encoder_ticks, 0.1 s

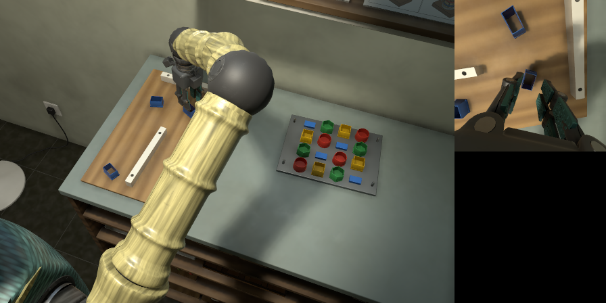R joints 128 17 34 91 -46 -56 -18, 815 -103 77, 1 0 -100, 86 -51 1, 37. Torso joints 601. Base. Camera -14 -488 1091, 54 17 -82, 31 -95 1
3506,2244,2441,3086,1520,1416,1842,37,601,0,0,2048

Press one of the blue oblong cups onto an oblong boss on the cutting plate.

3503,2243,2443,3086,1521,1421,1838,37,601,0,0,2048
